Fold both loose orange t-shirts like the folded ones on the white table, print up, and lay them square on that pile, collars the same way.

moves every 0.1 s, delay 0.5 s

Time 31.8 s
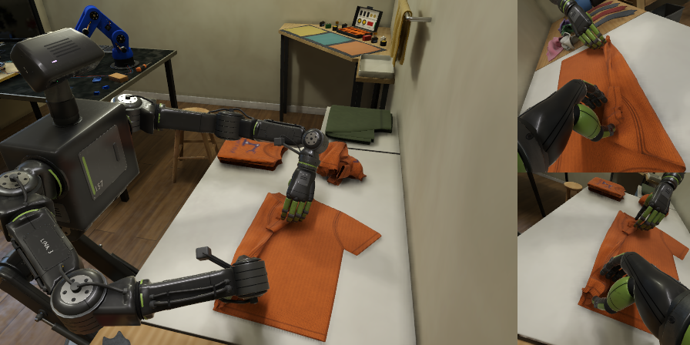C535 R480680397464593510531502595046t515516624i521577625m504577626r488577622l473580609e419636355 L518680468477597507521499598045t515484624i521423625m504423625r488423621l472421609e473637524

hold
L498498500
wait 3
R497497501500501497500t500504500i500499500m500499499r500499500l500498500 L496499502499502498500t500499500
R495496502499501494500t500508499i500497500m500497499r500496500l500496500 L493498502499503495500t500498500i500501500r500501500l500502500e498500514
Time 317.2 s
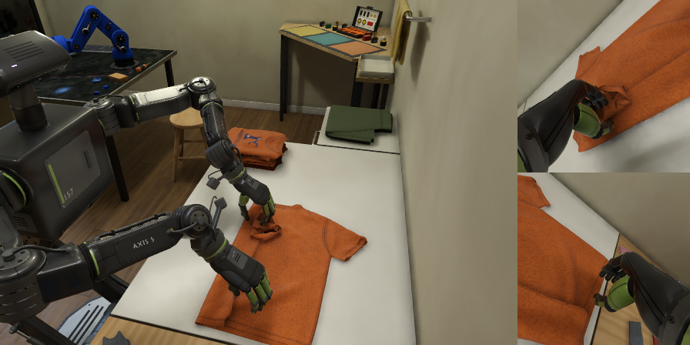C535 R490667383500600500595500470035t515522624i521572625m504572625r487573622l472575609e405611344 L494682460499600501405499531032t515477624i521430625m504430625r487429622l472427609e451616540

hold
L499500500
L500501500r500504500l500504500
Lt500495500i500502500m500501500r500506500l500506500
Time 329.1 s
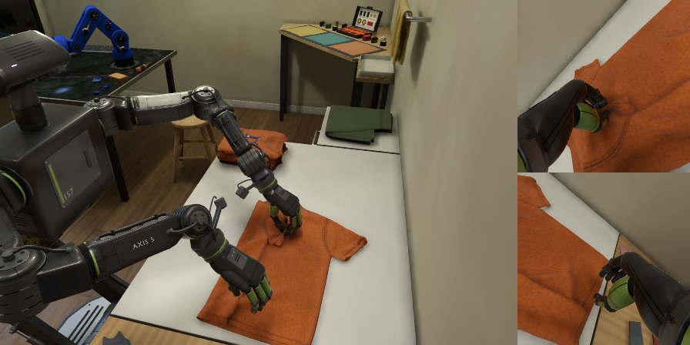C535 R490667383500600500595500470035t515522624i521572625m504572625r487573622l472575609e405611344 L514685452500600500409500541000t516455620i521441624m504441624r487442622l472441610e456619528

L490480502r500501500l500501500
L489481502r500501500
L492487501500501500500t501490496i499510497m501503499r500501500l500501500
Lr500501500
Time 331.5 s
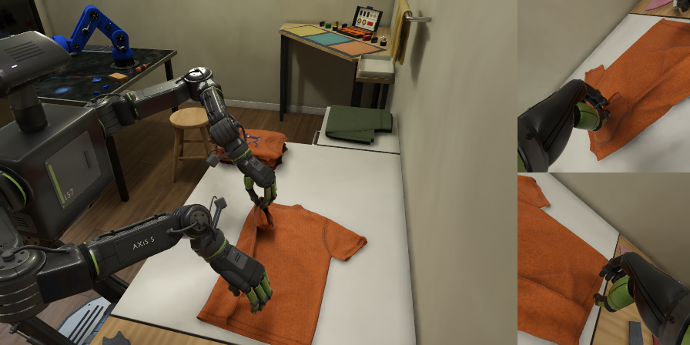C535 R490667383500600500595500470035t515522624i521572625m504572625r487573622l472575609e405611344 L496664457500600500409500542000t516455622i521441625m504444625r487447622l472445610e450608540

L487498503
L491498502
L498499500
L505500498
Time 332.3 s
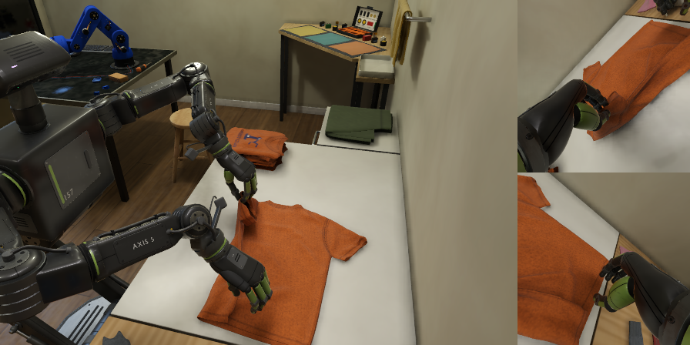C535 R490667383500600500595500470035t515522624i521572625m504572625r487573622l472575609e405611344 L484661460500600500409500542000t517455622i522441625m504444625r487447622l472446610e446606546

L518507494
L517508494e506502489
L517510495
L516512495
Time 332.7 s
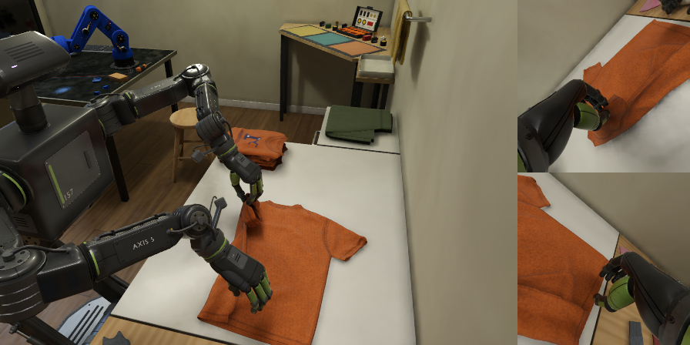C535 R490667383500600500595500470035t515522624i521572625m504572625r487573622l472575609e405611344 L488662459500600500409500542000t517455622i522441625m504444625r487447622l472446610e448607544

L514515496
L512515496
L511516498
L509517498
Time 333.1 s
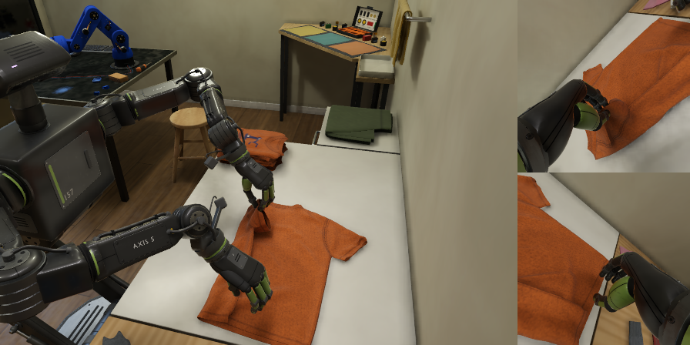C535 R490667383500600500595500470035t515522624i521572625m504572625r487573622l472575609e405611344 L497666456500600500409500542000t517455622i522441625m504444625r487447622l472446610e450608540

L507516498
L505515498
L504511499
L501508500
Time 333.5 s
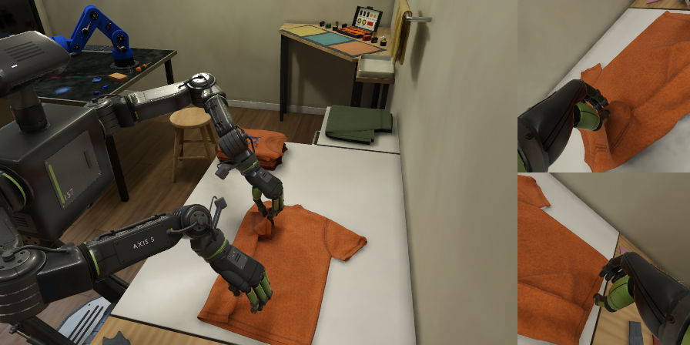C535 R490667383500600500595500470035t515522624i521572625m504572625r487573622l472575609e405611344 L503673454500600500409500542000t517455622i522441625m504444625r487447622l472446610e452611536

L500503500
hold
hold
hold
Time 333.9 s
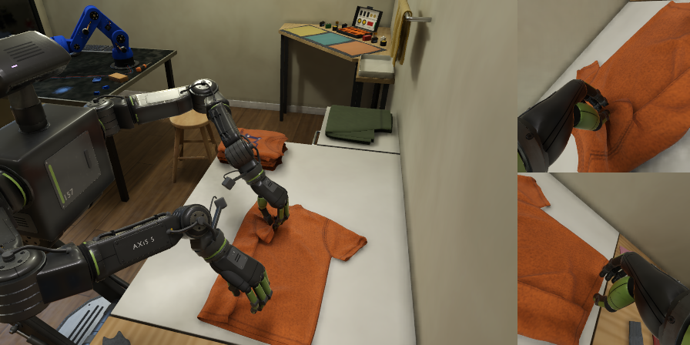C535 R490667383500600500595500470035t515522624i521572625m504572625r487573622l472575609e405611344 L506680453500600500409500542000t517455622i522441625m504444625r487447622l472446610e454615533

L501500500
L503501499t500494498i499508498m500502499r500498500l500498500
L503502499t499504501i499502499m500498500r500494500l500494500
L503501500t499514503i500496500m500493501r500492499l500491500
L503500500t499516503i500494500m500492501r500491500e501499497
L503499499t499513502r500493500l500493500e501496496
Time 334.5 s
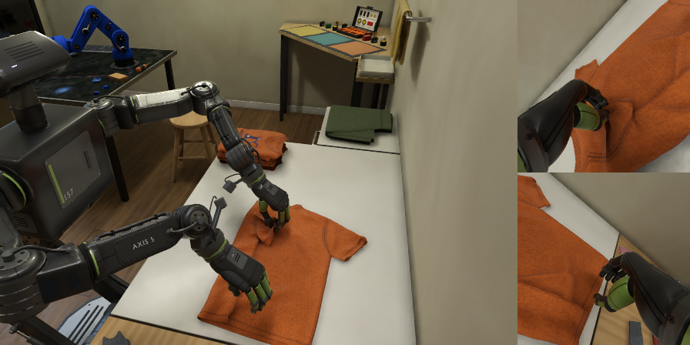C535 R490667383500600500595500470035t515522624i521572625m504572625r487573622l472575609e405611344 L507682453500600500409500542000t517455622i522441625m504444625r487447622l472446610e454617533

L503499499t499508500i500494500m500495500r500493500l500493500e501497496
L503500500t500504500m500496500r500495500l500494500e501502497
L505498500t500504500i500495500m500496500r500495500l500495500
L507499499t500504500i500495500m500495500r500495500l500495500
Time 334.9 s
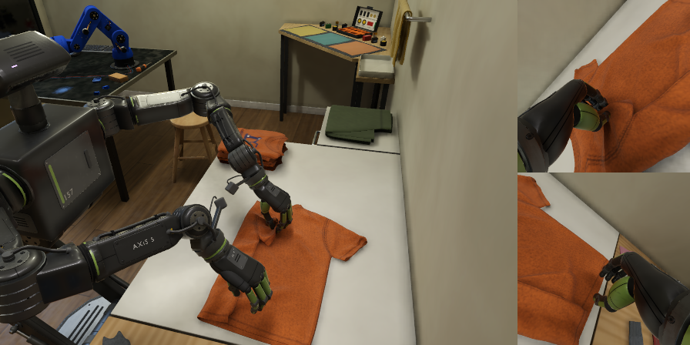C535 R490667383500600500595500470035t515522624i521572625m504572625r487573622l472575609e405611344 L509683453500600500409500542008t516463624i521440625m504439625r487441621l472439610e454617531

L510500499t500504500
L512500499t500504500i500497500m500497500r500497500l500496500
L514499498t500502500
L516498498t500502500m500498500r500498500
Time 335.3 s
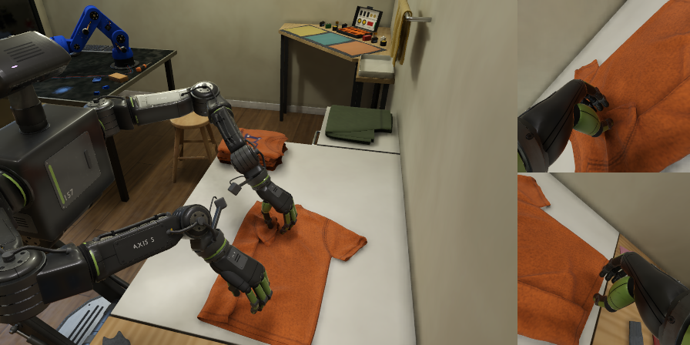C535 R490667383500600500595500470035t515522624i521572625m504572625r487573622l472575609e405611344 L510683452500600500409500542025t515473625i521433625m504433626r487433621l472431610e455617530

L517498499i500499500r500499500
L517497499r500499500l500499500
L515493499
L512487499t500501500i500498500m500499500r500498500l500498500
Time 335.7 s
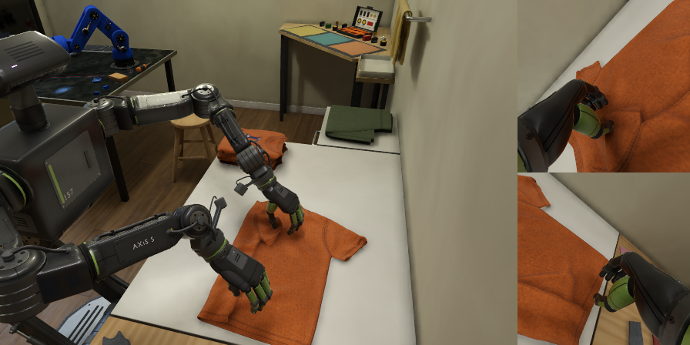C535 R490667383500600500595500470035t515522624i521572625m504572625r487573622l472575609e405611344 L514683452500600500409500542034t515478625i521429625m504429626r487428621l472426610e455618528

L509479498
L506471496i500499500r500499500e500486493
L504466494t500501500
L503467492
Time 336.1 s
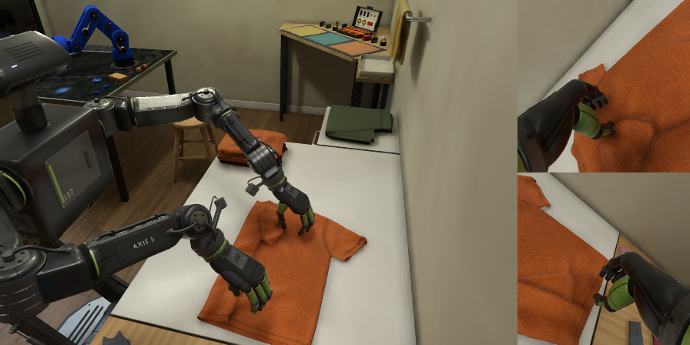C535 R490667383500600500595500470035t515522624i521572625m504572625r487573622l472575609e405611344 L522683451500600500409500542037t515479625i521427625m504427626r487427621l472425610e457619524

L502479495
hold
hold
hold
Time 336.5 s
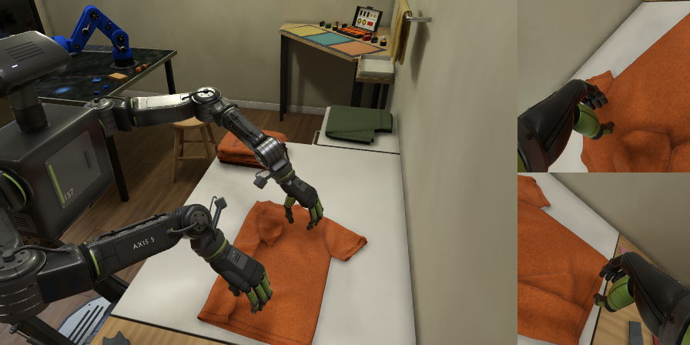C535 R490667383500600500595500470035t515522624i521572625m504572625r487573622l472575609e405611344 L527673450500600500409500542039t515480625i521426625m504426626r487425621l472423610e457614520

hold
B501500500
B502500500
B503500500
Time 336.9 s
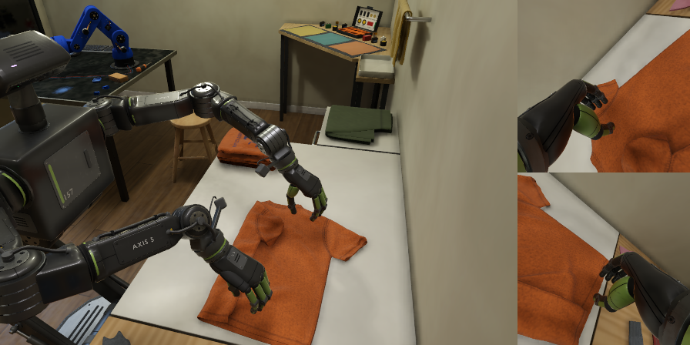C535 R490667382500600500595500470035t515522624i521572625m504572625r487573622l472575609e405611344 L528666448500600500409500542040t515481625i521426625m504426626r487425621l472423610e457612518

B505500500
B506500500
B506500500
B507500500
B508500500
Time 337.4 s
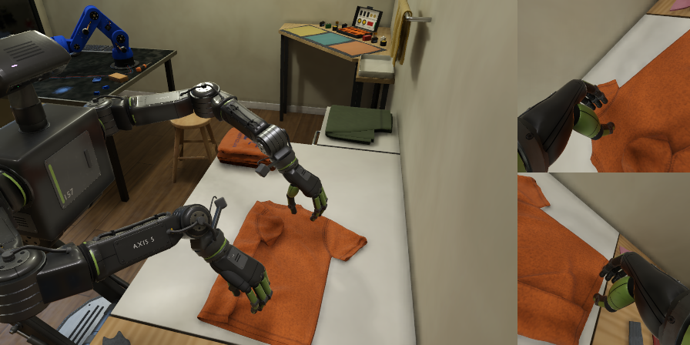C535 R490667382500600500595500470035t515522624i521572625m504572625r487573622l472575609e405611343 L528666448500600500409500542040t515481625i521426625m504426626r487425621l472423610e458612518

B509500500
B509500500
B510500500
B510500500
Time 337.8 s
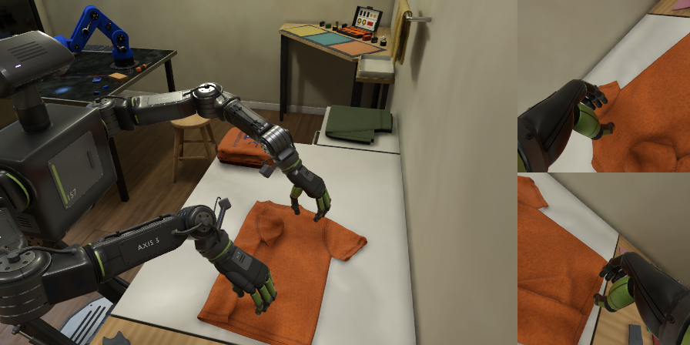C535 R493667382500600500595500470035t515522624i521572625m504572625r487573622l472575609e407611343 L530666447500600500409500542040t515481625i521426625m504426626r487425621l472423610e460612517

B511500500
B511500500
B511500500
B511500500
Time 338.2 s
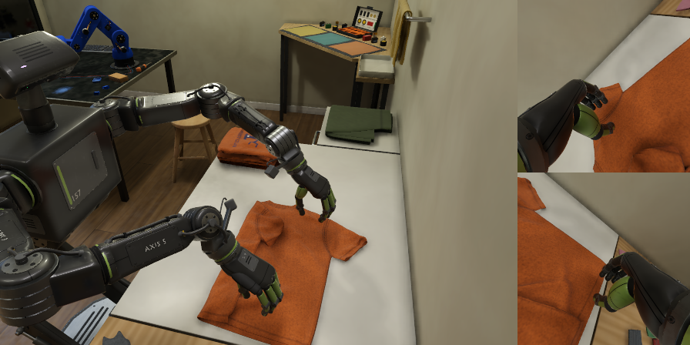C535 R496667381500600500595500470035t515522624i521572625m504572625r487573622l472575609e411611342 L534666446500600500409500542040t515481625i521426625m504426626r487425621l472423610e463612516

B510500500
B510500500
B510500500
B510500500
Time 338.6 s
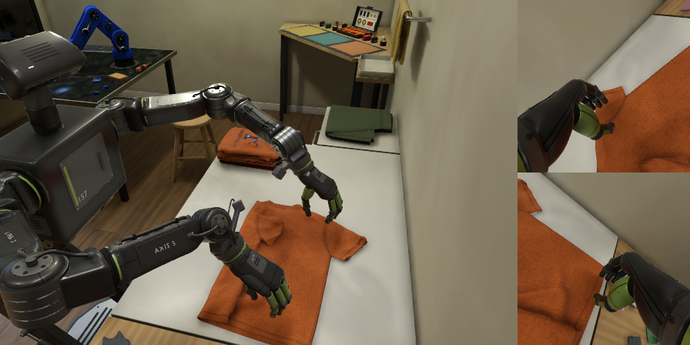C535 R500667380500600500595500470035t515522624i521572625m504572625r487573622l472575609e415611341 L538666445500600500409500542040t515481625i521426625m504426626r487425621l472423610e468612515

B509500500
B508500500
B507500500
B506500500
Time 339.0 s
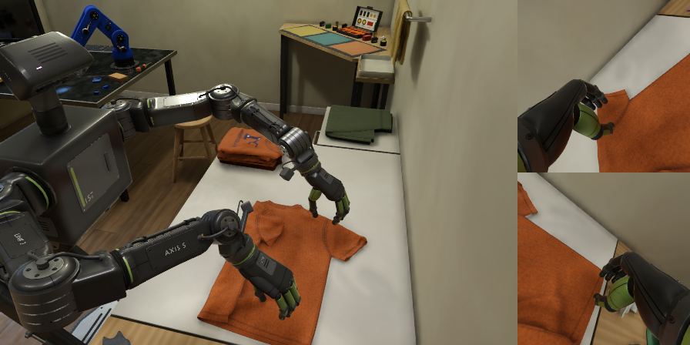C535 R505667379500600500595500470035t515522624i521572625m504572625r487573622l472575609e420611340 L543666444500600500409500542040t515481625i521426625m504426626r487425621l472423610e472612514

B505500500
B504500500
B503500500
hold
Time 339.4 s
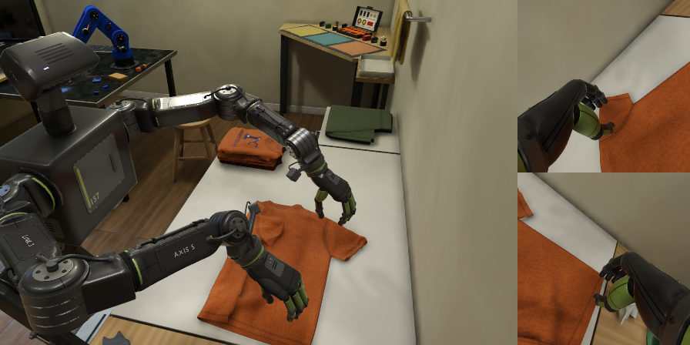C535 R509667378500600500595500470035t515522624i521572625m504572625r487573622l472575609e423611339 L546666443500600500409500542040t515481625i521426625m504426626r487425621l472423610e476612513

hold
hold
hold
hold
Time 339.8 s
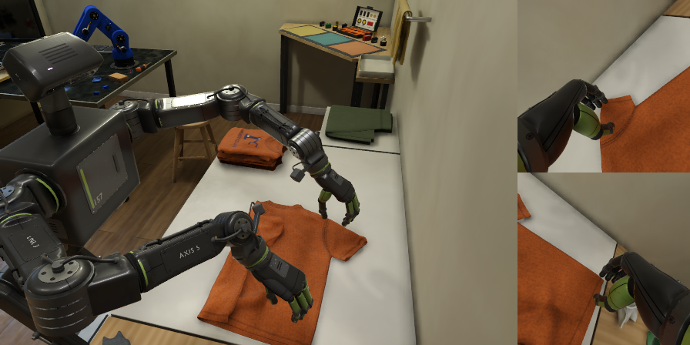C535 R511667377500600500595500470035t515522624i521572625m504572625r487573622l472575609e426611338 L548666442500600500409500542040t515481625i521426625m504426626r487425621l472423610e478612513

hold
hold
hold
hold
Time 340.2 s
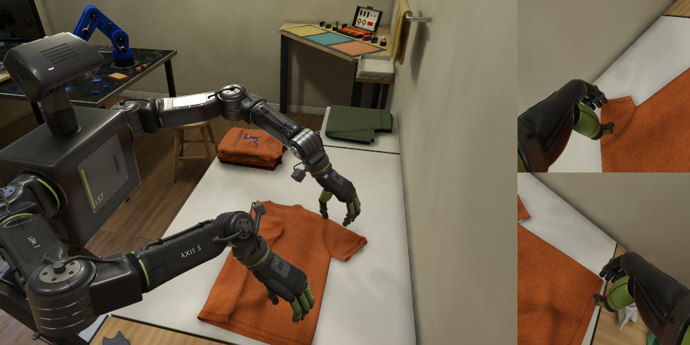C535 R511667377500600500595500470035t515522624i521572625m504572625r487573622l472575609e426611338 L549666442500600500409500542040t515481625i521426625m504426626r487425621l472423610e478612512

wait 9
R503501499 L503501500
R508504498 L509504499500501500500
R513508497 L515509498500502500500
R516511496 L519512497500503500500
R517515495 L520516497500504500500
R516517496 L519519497499504499500
R511520497 L515522498499503499500
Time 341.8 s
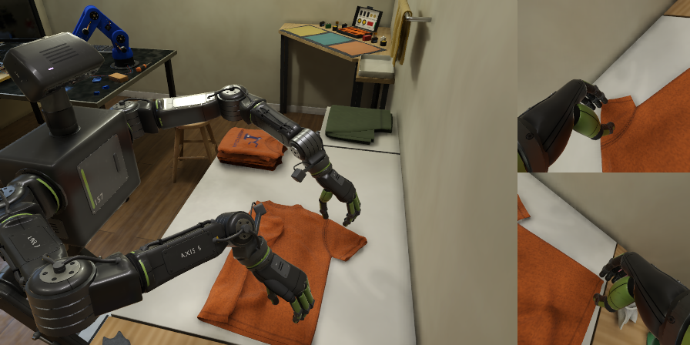C535 R512668376500600500595500470035t515522624i521572625m504572625r487573622l472575609e427611339 L550667442500600500409500542040t515481625i521426625m504426626r487425621l472423610e479613511

R507521499 L511523499500503499500
R504521499 L506522499
R502519500e505507505 L504521499
R500515500e503506505 L501517500
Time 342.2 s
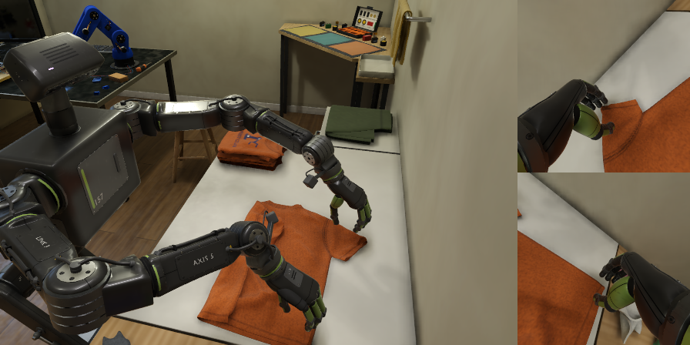C535 R518672375500600500595500470035t515522624i521572625m504572625r487573622l472575609e430614341 L557672441499600501411499546040t515481625i521426625m504426626r487425621l472423610e479618504

R499509500 L499511500
R499505500 L499505501
hold
hold
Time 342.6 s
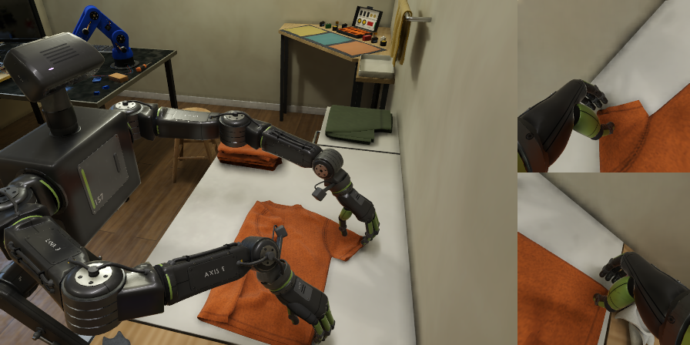C535 R523682374500600500595500470035t515522624i521572625m504572625r487573622l472575609e432620344 L563682440500600500413500550040t515481625i521426625m504426626r487425621l472423610e479626494

hold
Rt500499500
Rr500496500l500497500 L498501501t500499500m500501500r500504500l500504500
R498501501t501506500i500497500m500499500r500494500l500495500 L497501501t501491498i500504499m501503499r500506500l500506500
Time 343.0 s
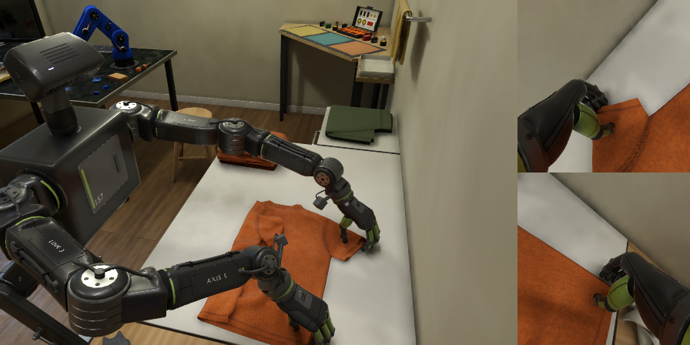C535 R523686374500600500595500470035t515522624i521572625m504572625r487573622l472575609e433622345 L564687440500600500413500550040t515481625i521426625m504426626r487425621l472423610e478629491

R497501501t500504500i500496500m500496500r500496500 L497501502t501482496i499509498m501505498
R497501501i500496500 L497501502t502476494i499511498m500506498r500503500l501503500
R497501500i500499500m500499500r500497500l500497500 L497500502i500509499m500506499r500503500l501503500
R497501500t501510498i500496499m500499499l500497500 L497499501t501489497i500507499m500505499r500504500l500504500
R497501501t502518496i500491498m500496499r500497500l500497500 L497498502t500494499i500506499m500505500r500505500l500505500
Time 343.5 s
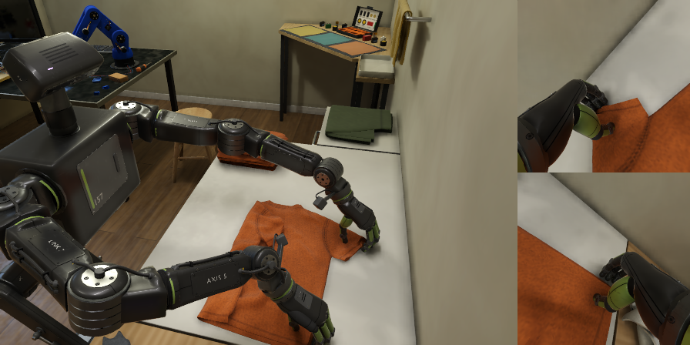C535 R523686374500600500595500470036t515522624i521572625m504572625r487572622l472574609e433622345 L564687440500600500413500550040t515481624i521426625m504426626r487426621l472424610e478629490

R496501501t502522494i500489497m500495499 L496498501t500495499i500505499m500505500r500505500l500505500
Ri499491498m500495499r500498500l500498500 L496499502t500495499i500504499m500504500r500504500l500504500
R497499501t501510496i499494498m500495499r500496500l500496500 Lt500495498i500505499m500504499r500504500l500504500
R497498501t501507498i500494499m500496499r500496500 L497498502t500494499i500506499m500504500r500503500
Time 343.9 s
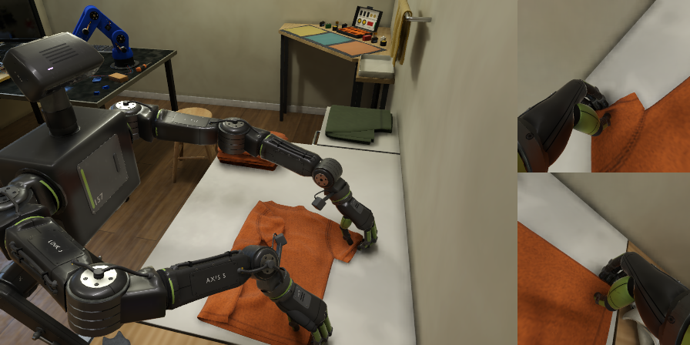C535 R522686374500600500595500470029t514525624i521568625m504569625r487567622l472569609e433622344 L563688440500600500413500550010t516460619i520437623m504432624r487431621l473429610e479629493

R497498501m500496500r500497500l501497500 L496498502t500494498i500507499r500503500l500503500
Rt501507498i500493499m500497500r500498500l501498500 L496499502t501493498m500503500r500503500
Rt501508497i499492498m500497500r500497500l500497500 Lt501492497i499509498m500504499r500503500l500503500
Rt501509496i499491497m500496499r500497500l500497500 L498499501t501491497i499509497m500504499r500503500l500503500
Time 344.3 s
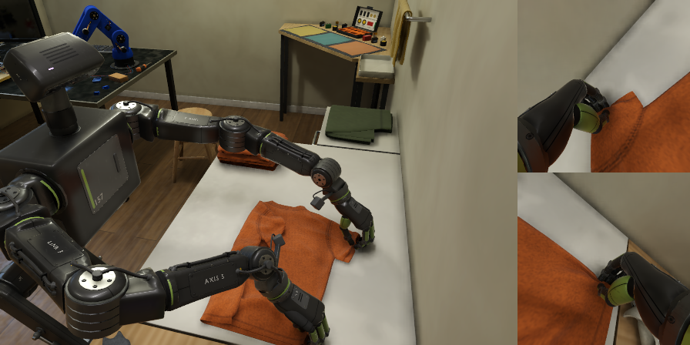C535 R521687374500600500595500470004t516543620i521559623m504565624r487564622l472566609e432622344 L562688441500600500413500550001t517455619i521440623m504438624r487437622l472435610e479629495

Rt501510496i500491497r500497500l500497500 Lm500504499
Lt501490496i500510497m500504499r500502500l500502500
Rt501511496i500490497m500497499r500498500l500498500 Lr500502500
Lt501489496m500504499l500502500
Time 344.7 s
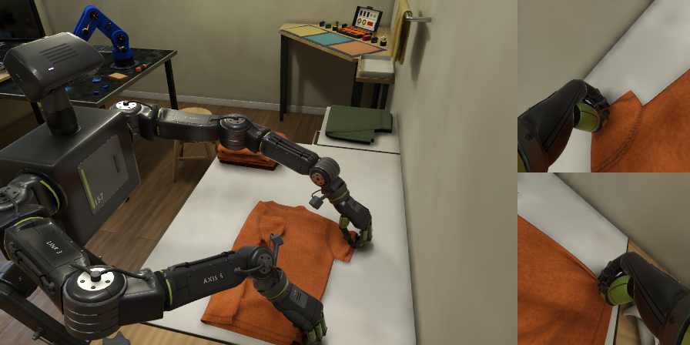C535 R521687374500600500595500470000t516544620i521559624m504560624r487560622l473562609e432622343 L562688441500600500413500550000t517455620i521441624m504441624r487442622l472439610e479629497

Li499511496r500502500
Rt501512495i499489496m500496499r500499500l500499500 Lm500505498
L498499501t501488495i499512496l500501500
R498498501r500499500 L497496501r500501500
R498496501l500499500 L495491502500499500500m501505498
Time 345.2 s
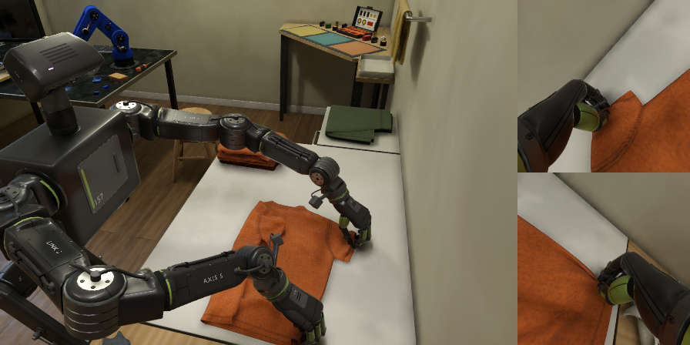C535 R521687374500600500595500470000t516544621i522558625m504558624r487556622l472558609e432622343 L562688441500600500413500550000t517455621i521441625m504443624r487445622l472443610e479629497

R497493501i499488496 L492485502l500501500e501489511
R496491501t501513495r500499500 L490481503500498500500r500501500e501486513
R494490501m501496499 L487479504500498501500t501487494i500513495e499484516
R494489502 L484478505500498501500
R493491502i499487496r500499500l500499500 L481480506500497501500
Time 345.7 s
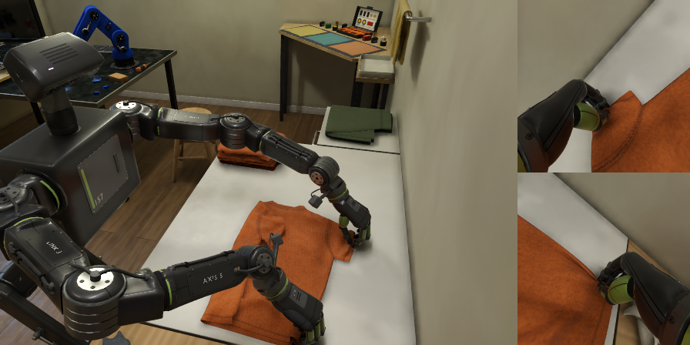C535 R520687375500600500595500470000t516544621i521559625m504557624r487555622l472557609e432621343 L561687441500600500413500549000t516455621i521441625m503444624r487447622l472445610e479628498

R493490503t501514494m500495498 L480481506500497501500m500505498
R492492502i499487495l500499500 L478483507501497501500
R491492503i499487495r500499500l500499500 L476484507501496501500
R491493503t501515494e498493498 L475486507500496501500
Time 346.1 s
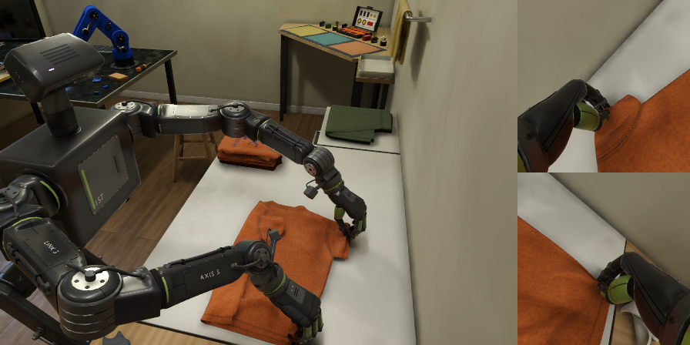C535 R519683375500600500595500470000t516544622i521559625m504557624r487554622l472556609e431620342 L556678443500600500412500547000t517455621i522442625m504444624r487448622l472445610e479620507

R491494503 L474488508500496502500
R490495503 L474490509501495502500
R489497503i499486495m500495498l500499500 L473493509501495502500l500501500
R490496503t501515493 L473493508501496501500
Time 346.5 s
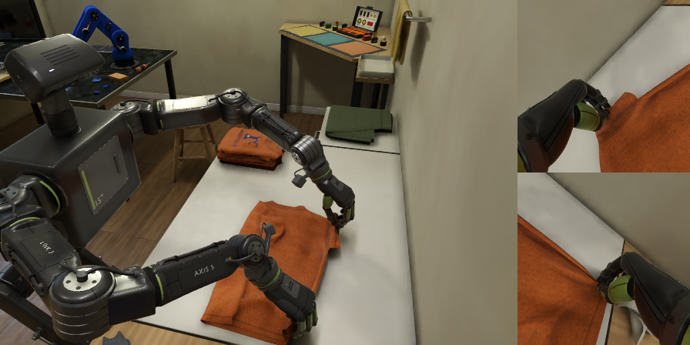C535 R516680376500600500595500470000t516544622i521558626m504556624r487553622l472555609e429619341 L548672446499600501410499543000t517455621i522442625m504445624r487448622l472445610e478616514

R490497503r500499500 L473496508501496501500
R490498503 L473499508500496501500
R490500503 L474501508500496502500e495496511
R491501503 L475503507501496502500e495495510
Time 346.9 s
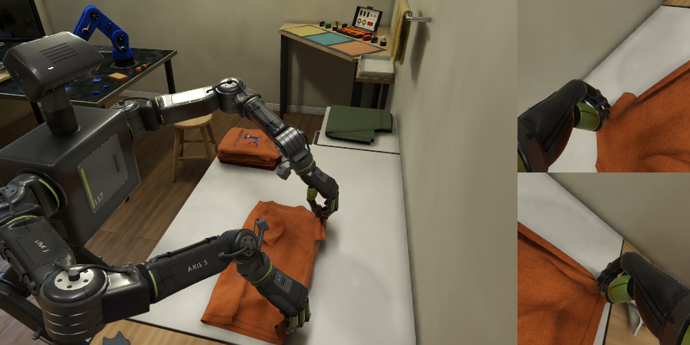C535 R512678377500600500595500470000t516544622i521558626m504556624r487552622l472554609e428616339 L537668449497600501407497536000t517455621i522442625m504445624r487448622l472445610e476611522

R491502502 L476505506501496501500
R491503502 L478507507501496501500
R492503502 L479510506500497501500
R493504502 L481512506500497501500
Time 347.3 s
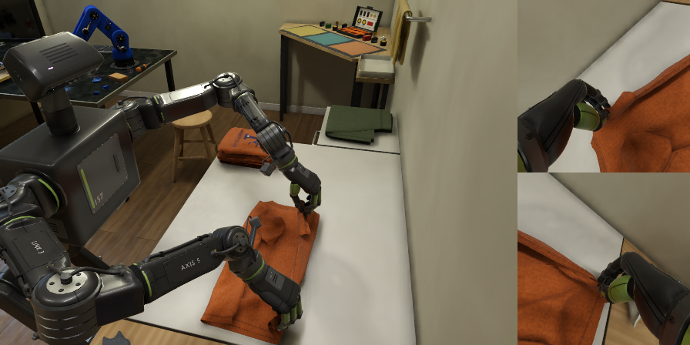C535 R508678378500600500595500470000t516544622i520558626m504556624r487551622l472553609e426616337 L526667453496600501405496530000t517455621i522442625m504445624r487448622l472446610e473609529

R494505502 L483513505500497501500
R494506502 L486513504501498501500
R495506501 L489514503501499501500
R497505500 L492512502500499501500
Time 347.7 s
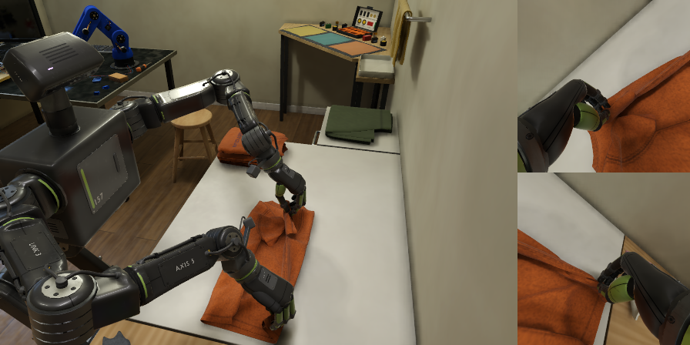C535 R505679379500600500595500470000t516544622i520558626m504556624r487551622l472553609e425616336 L517670455495600501403494525000t517455621i522442625m504445624r487448622l472446610e472608533

R498503501 L495509502500499500500
R498501501 L497504501
hold
hold
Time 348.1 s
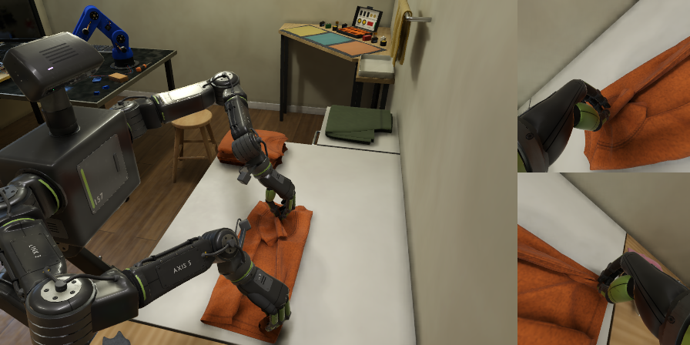C535 R502682380500600500595500470000t516544622i520558626m504556624r487551622l472553609e424618335 L510676458493600502402493521000t516455621i522442625m504445624r487448622l472446610e471611536

L499499500
hold
hold
Rt501512495i500488496m501497499r500502500l500501500 Lt501490496i498510497m500503499r500499500l500498500
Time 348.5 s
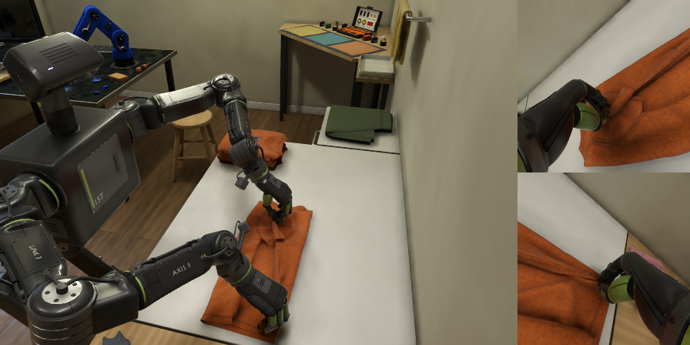C535 R502683380500600500595500470000t516544622i520558626m504556624r487551622l472553609e424619335 L509679458493600502402493520000t516455621i522442625m504445624r487448622l472446610e471613536

R498499500t500500499i501497498m500504500r500508501l499507501 L498500500t500502500i499502499m500496500r500492500l500494500
R497500501t499486502i501507499m500511501r500511500l500514500 L497501501t499516503i499492500m500488501r500485500l500486500
R497500501t499481502i501511500m500513501r500514500 L497501501t499521503i500489500m500486501r501488500
R496499501t499481502i500512501r500512499 L496501501t499519503i500489501r500490500
R495499501t500490501i500506500m500504500l501507500 L494500501t499509501i500495500l501494499
R493499502t500497500r500503500 L492499502
R492499502e498497499 L491499503e498496504
R491498503 L489499504
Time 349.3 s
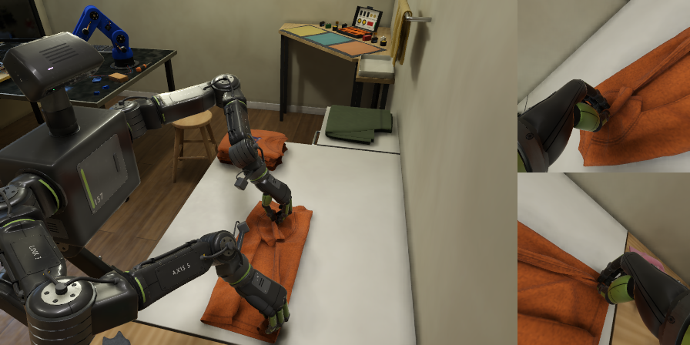C535 R502683380500600500595500470003t516541622i521558625m504560625r487558622l471560610e424619335 L508680458493600502402493520003t516458622i521441625m504441625r487441622l472440610e471613536

R491498503 L488499504
R490499503 L488499504
R489499503 L488499503
R489498503 L487498503
